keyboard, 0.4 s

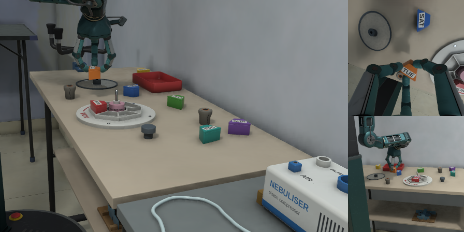R -217 239 1158, -4 97 23, 16 23 -96, 29, tips 0 -17 149, 23 13 152, -22 13 152. Base. Camera 338, 2 31 95, 100 -5 0

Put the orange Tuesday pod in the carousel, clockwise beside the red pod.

> d27 r20 s71 e17 z3 thumb 0 -6 3 index 6 4 4 middle -7 4 4
